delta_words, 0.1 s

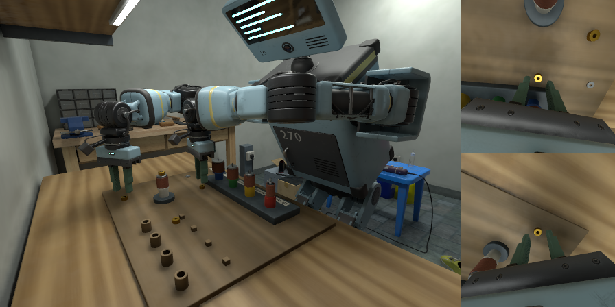R -318 258 630, -3 100 0, -95 -2 30, 32. L -98 259 701, 0 100 0, -46 0 89, 33. Base. Camera 308, -1 25 97, 100 3 0

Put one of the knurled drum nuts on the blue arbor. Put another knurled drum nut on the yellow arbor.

R left 1 down 19 L left 1 down 18
